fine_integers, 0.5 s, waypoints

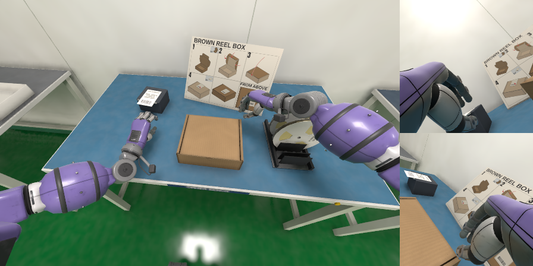R 599 -115 134, 17 33 -93, 78 53 33, 12, tips 15 33 124, 21 61 126, 4 61 125, -12 61 121. L 538 237 91, 84 -6 -54, -54 3 -84, 24, tips 15 -27 124, 21 -67 125, 4 -66 125, -13 -67 121. Base. Camera 142 8 555, 62 7 -78, 11 -99 0
59893,-11521,13372,14045,27453,5986,1233,1535,3335,12394,2097,6075,12555,389,6059,12528,-1232,6113,12124,53810,23699,9128,-15695,16801,-9230,2440,1508,-2706,12421,2123,-6664,12499,408,-6628,12500,-1261,-6688,12139,0,0,0

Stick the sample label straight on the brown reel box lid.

57436,-12907,14449,8253,28902,6146,1209,1543,3311,12399,2095,6100,12519,390,6018,12478,-1233,6107,12127,54730,25160,8688,-15406,16485,-9548,2397,1506,-2727,12374,2128,-6673,12498,412,-6620,12503,-1262,-6649,12189,10,15,0
